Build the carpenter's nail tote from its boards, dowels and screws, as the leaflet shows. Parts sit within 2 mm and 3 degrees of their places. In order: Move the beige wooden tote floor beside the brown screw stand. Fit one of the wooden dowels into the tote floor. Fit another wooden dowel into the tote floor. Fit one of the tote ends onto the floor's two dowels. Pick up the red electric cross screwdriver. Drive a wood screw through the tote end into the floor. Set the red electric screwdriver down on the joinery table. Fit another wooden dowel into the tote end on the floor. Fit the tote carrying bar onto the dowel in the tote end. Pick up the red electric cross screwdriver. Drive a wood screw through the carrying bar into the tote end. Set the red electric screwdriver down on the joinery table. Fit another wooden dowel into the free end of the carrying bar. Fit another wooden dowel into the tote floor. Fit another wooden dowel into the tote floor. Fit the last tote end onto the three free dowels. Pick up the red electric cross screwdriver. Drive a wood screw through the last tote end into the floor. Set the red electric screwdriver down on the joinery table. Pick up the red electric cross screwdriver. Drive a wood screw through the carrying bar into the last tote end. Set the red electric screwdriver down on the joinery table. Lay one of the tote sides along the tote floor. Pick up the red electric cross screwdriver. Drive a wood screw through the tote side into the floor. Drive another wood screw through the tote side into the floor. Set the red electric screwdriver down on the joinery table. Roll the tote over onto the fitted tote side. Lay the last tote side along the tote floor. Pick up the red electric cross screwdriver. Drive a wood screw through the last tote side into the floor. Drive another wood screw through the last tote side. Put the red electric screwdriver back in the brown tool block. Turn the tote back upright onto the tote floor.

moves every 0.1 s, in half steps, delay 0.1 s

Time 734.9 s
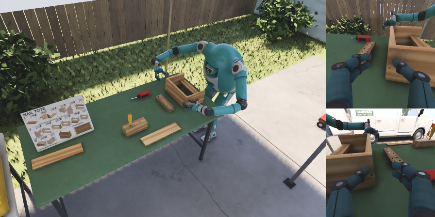C542 R512804692537525411408496461051t500466645i512534646m488533647e545785795 L565805606436525573576504565050t500535646i512467646m488467646e673788588

R512504488e500496502 L497502504
R513504486 L497500504
R510500490 L497498504
hold
R502500498
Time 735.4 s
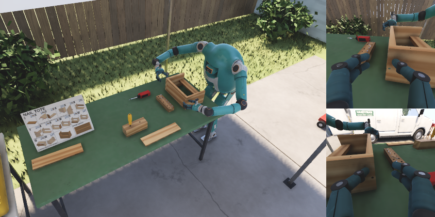C542 R514804689537525411408496461050t500466645i512534646m488533647e545785795 L565805607436525573576504565050t500535646i512467646m488467646e673788588

hold
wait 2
R503500496 L497500504
R503500492 L495500507
R506500491 L495500507
R506500489t500498501 L494500509
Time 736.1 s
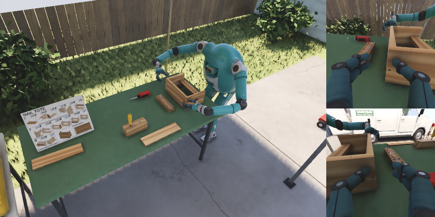C542 R515804689537525411408496461049t500467645i512534646m488533647e545785795 L565805608436526573576504565050t500534645i512467646m488467646e673788588

R506500489
hold
Rt500496501 L492500509
hold
Lt500502501
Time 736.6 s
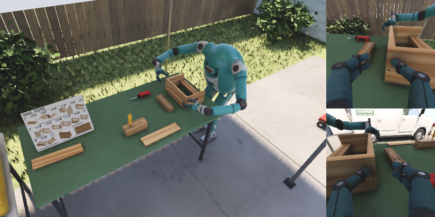C542 R515804688538525411408496460049t500468645i512534646m488533647e545785794 L565805608437526573576504565048t500533645i512467646m488467646e672788588

Rt500495502 Lt500503501
hold
R509500485t500494502 L492500513
R511500482 L489500518
R514500478t500493501 L486500522t500504501
R517500474t500493502 L483500526t500505502
Rt500492502
Rt500491503 Lt500508503
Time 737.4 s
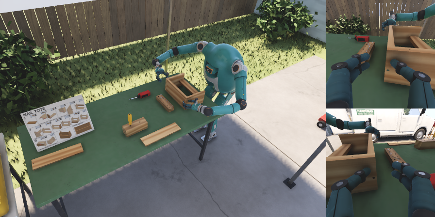C542 R515804688538526411409496459047t500469644i512534646m488533647e544785794 L564805608437526573577504564045t500530643i512467646m488467646e672788588

R514500476t500490503 L484500524
Rt500489503 Lt500511504
Rt500488503 Lt500512504
Lt500513504
R515500474t500487503 L483500526t500514504
R517500470t500487503 L482500531t500515504
R520500467t500486503 L480500535t500515504
R522500467 L479500537t500516504
Rt500485504 Lt500517504
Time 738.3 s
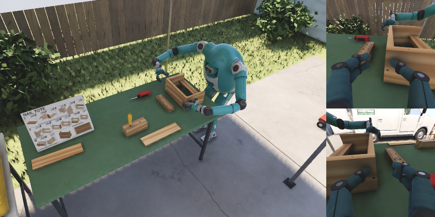C542 R515804688539526412409496458048t500469644i512534646m488533647e544785793 L564805608438527574577504564045t500529644i512467646m488467646e671788588

Lt500519504
Rt500484504 Lt500520504
Lt500521504
Rt500483504 Lt500521504
L482500535
R519500473 L485500530t500522503
R514502480t500484503 L488500524
R511502486 L493500519
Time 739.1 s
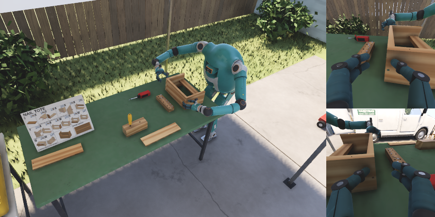C542 R515804688539526412409496458052t500464646i512534646m488533647e544785793 L564805607438526574577504564050t500534645i512467646m488467646e671788588

R508502491 L498502514
R507502497t500490501 L501502508t500514501
R502502502t500493500 L501502504t500509501
R502502502t500496500 L502502502t500505500
Rt500500499 L502500502t500500501
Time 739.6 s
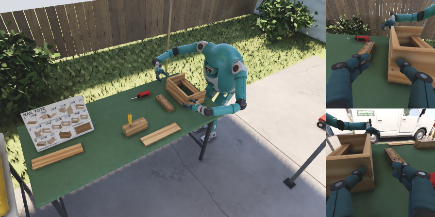C542 R514804689538525411409496460060t500456647i512534646m488533647e545786794 L565805607437525573576504564062t500547647i512467646m488467646e672789589

Rt500503500 Lt500496500
Rt500504499 Lt500494499
Rt500506499 L498500502t500493499
Rt500506499 Lt500492498
Rt500505499 Lt500493499
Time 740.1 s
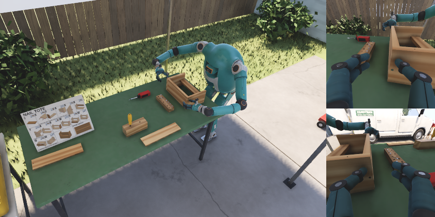C542 R515804689537525411408496461054t500462646i512534646m488533647e545786795 L565805607436525573576504565055t500539646i512467646m488467646e673789589

Lt500494499
R497494508t500502500
R491484519
R498476526508498503500t500501500
R516472527517496507500
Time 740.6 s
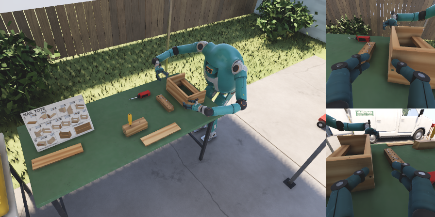C542 R514802692537527411408496460051t500465646i512534646m488533647e545783797 L565805607436525573576504565049t500534646i512467646m488467646e673789589

R530470525525494510500
R538470527529492511500e494422535
R540470525529492511500
R540470525529492511500
R541472523529492511500
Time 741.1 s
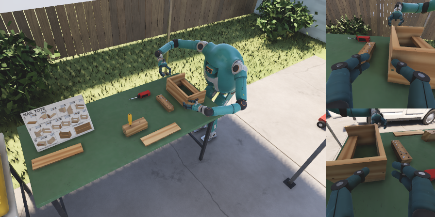C542 R524794699538552424411497454051t500466646i512534646m488533647e544764806 L565805607436525573576504565049t500534646i512467646m488467646e673789589

R542472525529490511500
R539474523525492510500
R531478518521494510500
R518486511515496507500
R507494505
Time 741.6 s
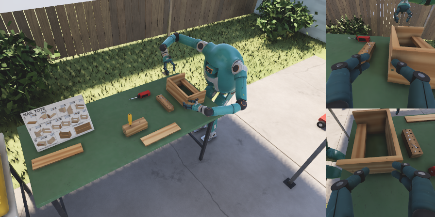C542 R533789705536570439414499448051t500466646i512533646m488533647e544750808 L565805607436525573576504565049t500534646i512467646m488467646e673789589

hold
hold
R500498500 L500498498
R500486500 L508494489
R500472500 L514490480
R500464498 L517490474
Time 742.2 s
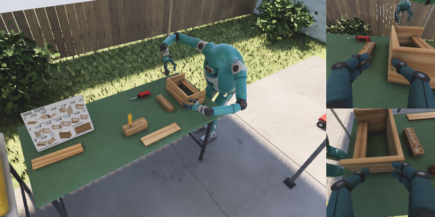C542 R533787706537571439415500448051t500466646i512533646m488533647e544749808 L566804606436525573576504565049t500534646i512467646m488467646e674788588

R500466498 L514490478
R498480500 L508494487
hold
R500500500
hold
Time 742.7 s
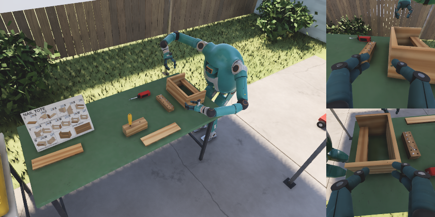C542 R533781705537571439415500448051t500466646i512533646m488533647e544748808 L568803602436525573576504565049t500534646i512467646m488467646e675787588

hold
B499500505
B498500515
B497500526
B496500536
B495499545
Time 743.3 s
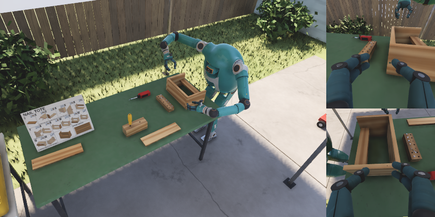C542 R534781699540571441418500443051t500466646i512533646m488533647e539748800 L576803598432525569572504569049t500534646i512467646m488467646e685787590

B494499553
B493499561
B492499568
B491499573
B491499576
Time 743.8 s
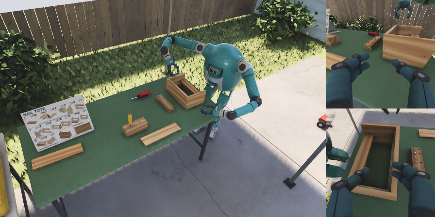C542 R544781675552571452432500426051t500466646i512533646m488533647e526748773 L607803586419526552555504584049t500534646i512467646m488467646e717787603

B491499579
B491499580
B490499579
B491499577
B491499574
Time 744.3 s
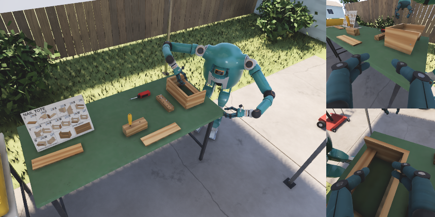C542 R566781648564571469457500410051t500466646i512533646m488533647e519748736 L652803581407525526528504596049t500534646i512467646m488467646e752787630

B492499569
B493499563
B494499556
B494499547
B495500538
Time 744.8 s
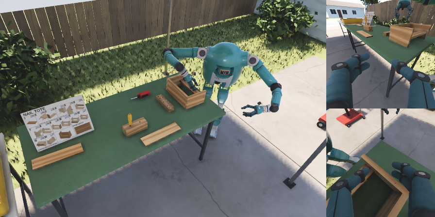C542 R588781631569571485480500402051t500466646i512533646m488533647e522748708 L688803587403525503504504600049t500534646i512467646m488467646e772787656

B497500529
B498500519
hold
hold
hold
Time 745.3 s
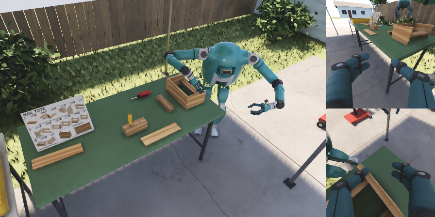C542 R596781627570571491487500401051t500466646i512533646m488533647e523748700 L699803590403525496496504600049t500534646i512467646m488467646e777787664

hold
hold
R479498505499496504500t500497500i500503500m500503500
R456496511498494510500t500492500i500507500m500508500
R430494516497490516500t500493500i500507500
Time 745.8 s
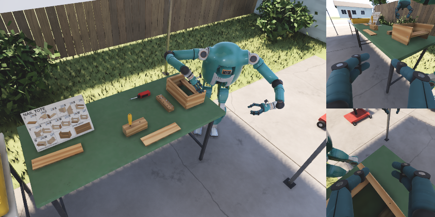C542 R593781628569572491489499401053t500464646i512535646m488534647e523746702 L699803590403525496497504600049t500534646i512467646m488467646e777787664

R410494519497486520500
R399494521494484521500
R397494523494484523500
R394496525496484526500
R394500525496484526500
